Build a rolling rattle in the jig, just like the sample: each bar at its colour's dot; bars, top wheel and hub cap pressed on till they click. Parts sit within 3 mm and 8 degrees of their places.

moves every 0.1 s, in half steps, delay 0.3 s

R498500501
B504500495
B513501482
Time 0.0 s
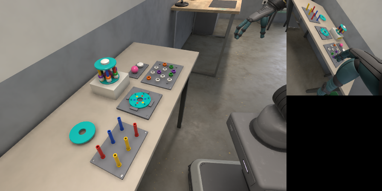C543 R604574412500600500400500509081t513490603i518589604m503590605e633531335

B526502466
B538503451
B546503440
B550503434
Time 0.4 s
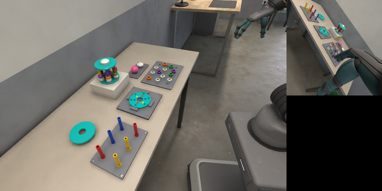C543 R604574413500600500401500513081t513490603i518589604m503590605e631531335

B550503434
B547503439
B539502449
B528502463
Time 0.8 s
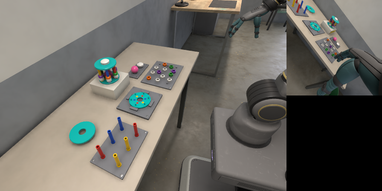C543 R599574416500600500405500531081t513490603i518589604m503590605e613531334

B515501480
hold
hold
hold
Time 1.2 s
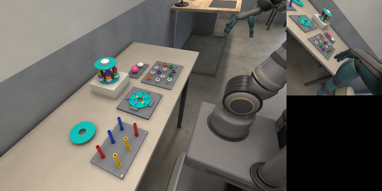C543 R596574420500600500410500543081t513490603i518589604m503590605e597531337

hold
hold
R498504501
R498516501e500518500
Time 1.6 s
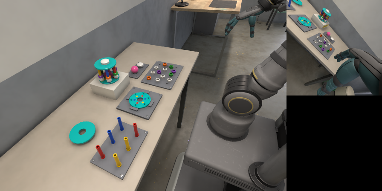C543 R596574419500600500410500543081t513490603i518589604m503590605e596531337

R498534501e500536500
R498552501e500550500
R498564501e502554499
R498564501e502554499
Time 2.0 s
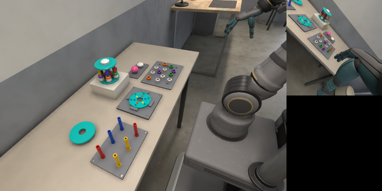C543 R596576419500600500410500543081t513490603i518589604m503590605e596531337

R498558501e502554499
R496550502e500552500
R496548502e500552500
R496546502e498552501
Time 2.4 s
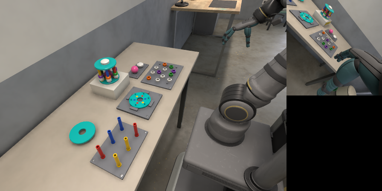C543 R596586419500600500410500543081t513490603i518589604m503590605e597540337

R498536501e498548501
hold
hold
hold
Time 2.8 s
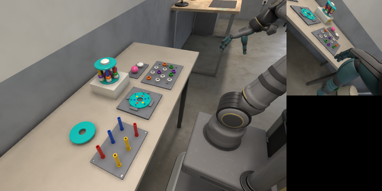C543 R596595419500600500410500543081t513490603i518589604m503590605e597549337

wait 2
Ri499500500m500492500
Ri497500500m500471494
Ri496500500m501453476
Ri496500500m502457464
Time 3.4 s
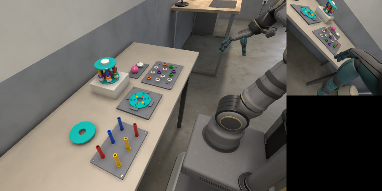C543 R596596419500600500410500543081t513490603i518589604m503590605e596553337

Rm502475467
hold
Rm500498492
Rm500499495
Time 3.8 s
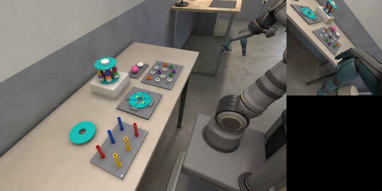C543 R596596419500600500410500543065t513490603i514589604m504545585e596553337

R490498502t500503501i500496501m500500496
R466496507t500509501i500490501
R436494509t500511501i500488501
R403490513t500512500i500491499
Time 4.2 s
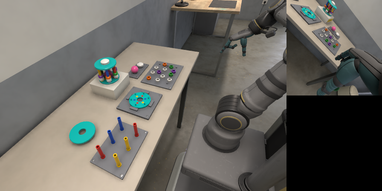C543 R596596419500600500410500543060t513489603i513588604m505536565e596553337

R382488516t500511500i500492499
R370486517t500512500i500490500
R365486517t500513500i500487500
R364486515t500511500i500488500
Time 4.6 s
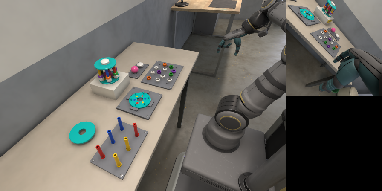C543 R588595421500600500410500544043t513500605i513575606m505536562e594552336

R363486514t500510500i500495500
R364486505t500498500i500498500
R364488496t501511497i502485496m500500499
R366488481t500502500i500498500m500501500
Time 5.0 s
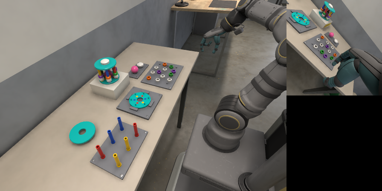C543 R565593423500600500410500544022t513514605i513562605m505536562e590550337

R368490470t501512498i501490498m500500499
R373492457t499497501i498506502m500500501
R379494445t499498501i499504501
R385496431t499496501
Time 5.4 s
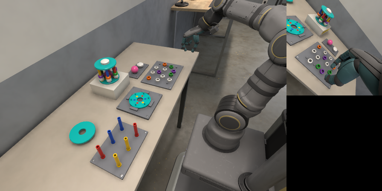C543 R542591422500600500410500543010t513522603i514552604m505536562e586549338

R390496422
R395498414
R400500409
R404502405
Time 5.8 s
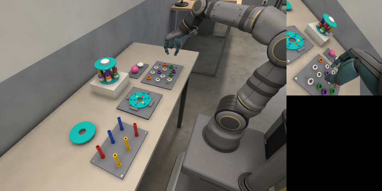C543 R521589413500600500410500544013t513521605i513557605m505536563e585549337

R411504400
R415506396
R423508392500502500500
R429510387
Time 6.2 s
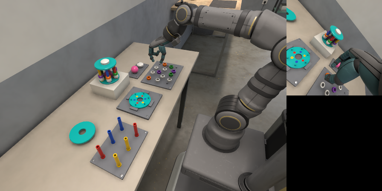C543 R504589398500600500410500544014t513521605i513558606m505536563e585549335

R436514384
R444516381
R449518378
R457520375
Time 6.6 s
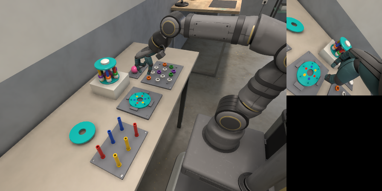C543 R490591379501600501410500544014t513521605i513558606m505536563e584549333

R463522374
R469524373
R471524373
R471526373
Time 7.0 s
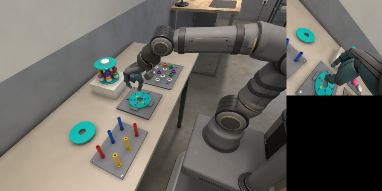C543 R481593358501600501411500545014t513521605i513558606m505536563e582549332

R474532380
R479546404
R486558434
R491564465
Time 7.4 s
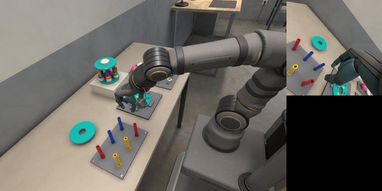C543 R476598336501600501411500545014t513521605i513558606m505536563e579549331

R497558484
R500538496
hold
hold
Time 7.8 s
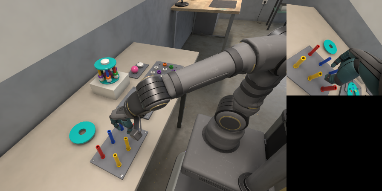C543 R474607322500600501411500545014t513521605i513558606m505536563e573548332

hold
hold
hold
R499500503
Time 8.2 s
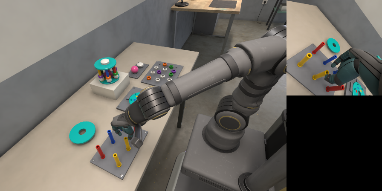C543 R474612321500600500410500544014t513521605i513558606m505536563e572548333

R498500505
hold
R498498505
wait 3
R502504499
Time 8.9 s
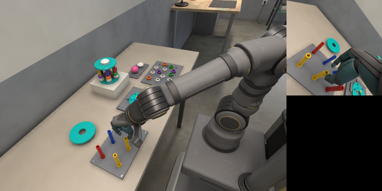C543 R473612321500600500410500544014t513521605i513558606m505536563e572548333

R503510497
R503524497
R502536499t500501500i500499500
R501542502t500505499i500495499m500500499
R501540502t500503500i500497500
R499528503498500501500t500505500i500495500
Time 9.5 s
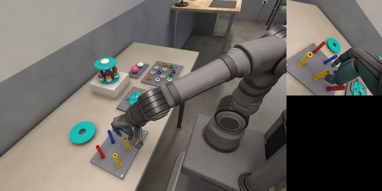C543 R474613321500600501410500544014t513521605i513558606m505536563e572548333

Ri500496500
Rt500504500i500495500m500500501
Rt500502500i500498500
R501500502t500504499i500496499m500500499
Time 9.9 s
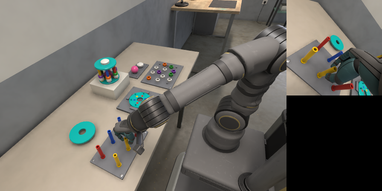C543 R474620321500600500410500545009t513524604i513554605m505536562e570548334

Rt500507498i501493497m500500497
hold
Ri501493498m500500497
R498486501t501507498m500500497
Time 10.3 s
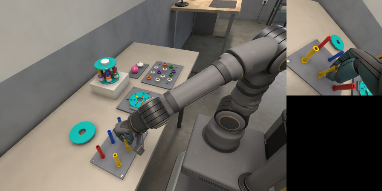C543 R474621321500600500410500544004t513527604i513551605m505536562e569548334

R498460501
R500432511m500500497
R501412526
R503408551
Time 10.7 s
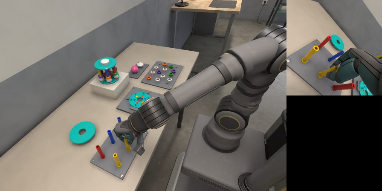C543 R474620321500600500410500545002t512528604i513549605m505537559e570548334

R506416581m500500498
R507438607501500502500
R508468624
R507496633m500501499
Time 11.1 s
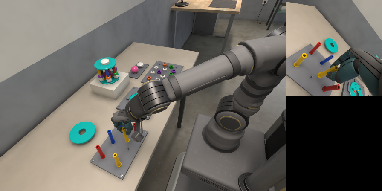C543 R474607324500600500410500545002t512528604i513549605m505537556e575548332

R509512636
R509518636
R509520636
R508520635501500502500
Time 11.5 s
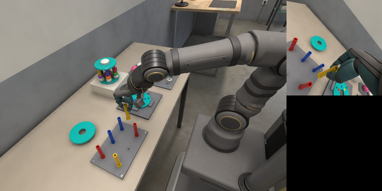C543 R475600344499600500410499544002t512528604i513549605m505537554e578548332

R509520636
R509522632
R509526626503500501500
R506536600
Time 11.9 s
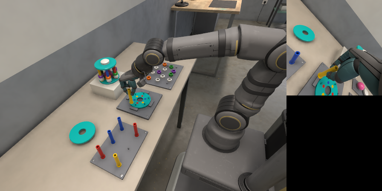C543 R476603367499600500410499544003t512528604i513549605m505538554e576548336

R506546566
R503544531
R501528513
R500512504
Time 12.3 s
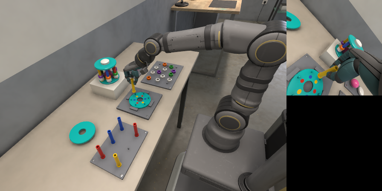C543 R477608388498600500410498544003t512528604i513549605m505538554e570547341

hold
hold
hold
Rt503507498i501494498
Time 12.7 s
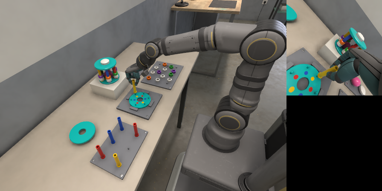C543 R478613392498600501410498544003t512528604i513549605m505538554e568547343

hold
R500500500
hold
hold
hold
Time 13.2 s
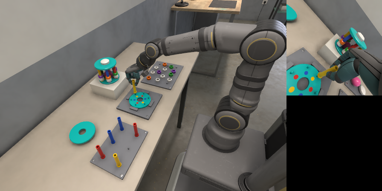C543 R478613392498600501410498544003t513528604i513549605m505538554e568547343

R498502501
R499504503
R499508503t500506498
R501508502
R500510500
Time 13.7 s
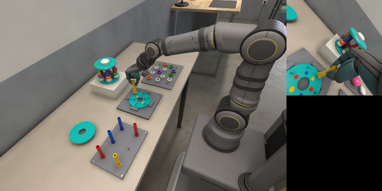C543 R478613392498600501410498544003t514528604i513549605m505538554e568547343

R500514500
R500516500
hold
hold
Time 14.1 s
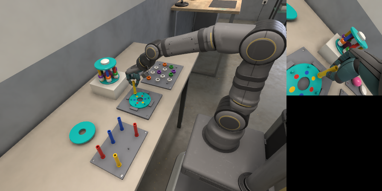C543 R478615392498600501410498544003t513528604i513549605m505538554e567547343

hold
hold
R499502503t500503499i500497499
Rt500501500i500499500
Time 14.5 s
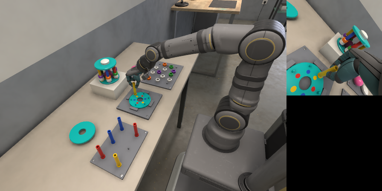C543 R478617392498600501410498544003t513528604i513549605m505538554e567547343

Rt500499500i500501500
R500496500t500498500i500502500
R500472500t500498500i500502500
R498446496t500501500i500499500
R500432476t501496500i500505500m500500501
R502436446t500496500i499506500m500501503
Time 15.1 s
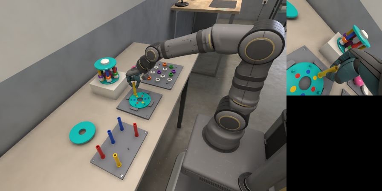C543 R478617392498600501410498544005t513526604i513550605m505538554e567547343

R505458410t500495500i499507500m500499506
R505480384499500498500m500500504
R507496370i500502500
R507502365m500500502
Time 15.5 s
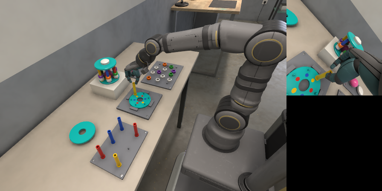C543 R478607388498600501410498544010t513524604i513554605m505538555e571547341

R506504363499500498500m500500502
R506504363
R507506365m500500502
R506510372497500499500
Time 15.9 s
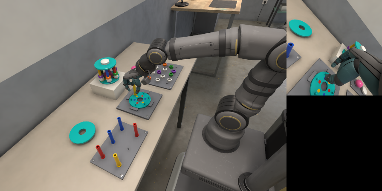C543 R479605367499600501410498544014t513521604i513558605m505538559e579548334

R505524404
R502534437m500499501
R502530471499500498500
R500518489
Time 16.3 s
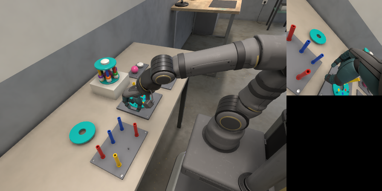C543 R481606343499600501410499544014t513521604i513558605m505537561e583550329

R499506498
hold
hold
R499520503
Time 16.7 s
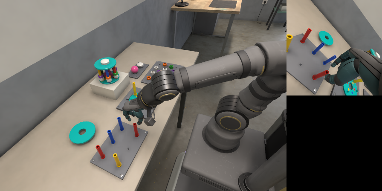C543 R481611335500600501410500545014t513521604i513558605m505536562e583550328

R499542503t500502500i500498500e490500493
R499552503i500497500
R499546503t501505499i501494499m500500498
R499530503t500503500i500496500m500501500
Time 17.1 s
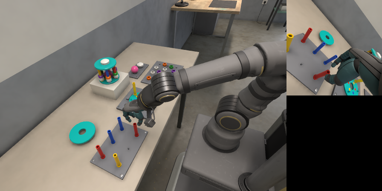C543 R481613335500600500410500544014t513521604i513558605m505536562e583550328

R499516503t500503500i500496500
Ri500497501m500500501
Rt499503500i500496500
hold
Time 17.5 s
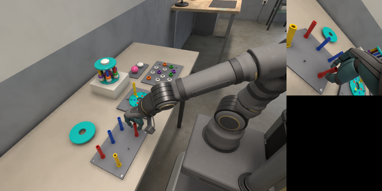C543 R481620335500600501410500544008t513525604i513553605m506537562e581550328

Rt500503501
Rt500501500i500497499
Rt501503499i501494498m500500498
R501488502t501502499i501495499m500500497
R501466502t501504499i501495499
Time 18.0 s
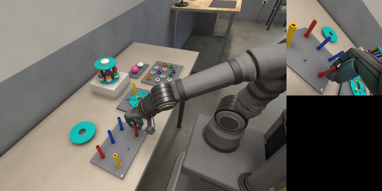C543 R481620335500600500410500544004t512527604i513550605m506536562e580550328

R501448517t500504499i500497500m500500497
R504442542
R509452573
R513468597t500504499i501495499
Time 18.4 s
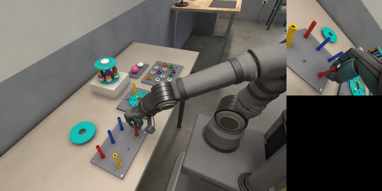C543 R481619335500600500410500544003t513527604i514548605m506537560e581550327

R514482614501500502500t500505499i501495498m500500499
R515488621t500506499i501494498
R516490622i501494498m500500498
R516492622501500502500t501507498i501494498
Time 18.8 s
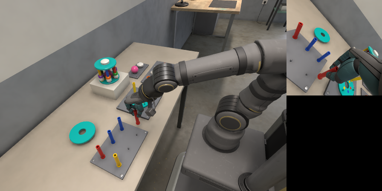C543 R482610345500600500410500544003t513527604i513548606m506537558e584550329

R516492622i501493498m500501498
R517492624t501505499i500495499
R517496620t501504499i500496499
R515504610503500501500t501503499m500499501
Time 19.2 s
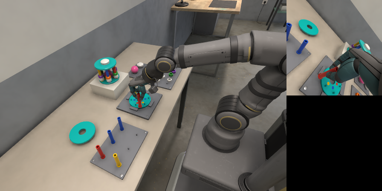C543 R485608365499600500410499544002t512528604i514548605m506537556e583549332

R512520585t501503499i501497499m500499502
R507536554t500502499i500498499m500499503
R503536525m500500503
R500524509t500502500
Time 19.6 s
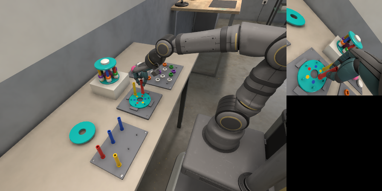C543 R487608386498600500410498544003t513528604i513548606m506537555e579548337

Rt501506499i501495499
Rt501508498i501493498m500500499
Ri501492498m500500497
Rt501506498i501494498
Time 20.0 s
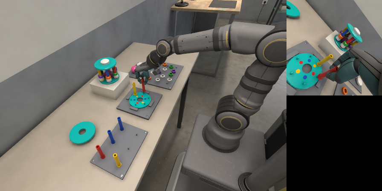C543 R488613392498600501410498544003t513527604i513548606m506537559e576548340

Rt501503499i501496499
R496502502m500500501
R494504501501500502500t500502499i500497499
R494506501t500502500i500498499m500500502
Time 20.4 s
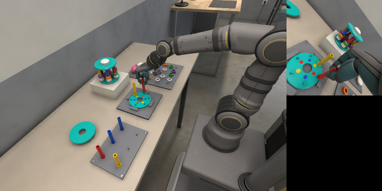C543 R488613392498600501410498544001t513528604i513548606m506537557e576548340

R497506499m500500502
R498508501
R500510500t500504499i500497499
R500514500t500503499
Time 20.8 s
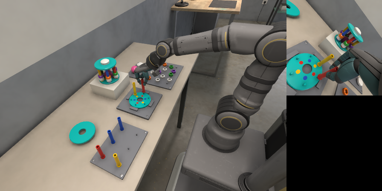C543 R487614392497600502410497544003t513527604i513548606m506537557e576547340

R501516502
Ri500498500m500500501
Rt500505499i500497499
R500512500t501506499i501495499m500500501
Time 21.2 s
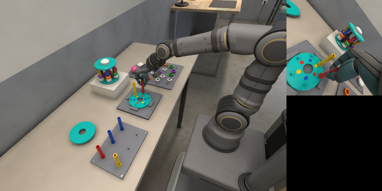C543 R487615392497600502410497544002t513528604i513548605m506537559e575547340

Rt500505499i500497499
Rt500503499
Ri500499499
R500508500t500502500i500499500
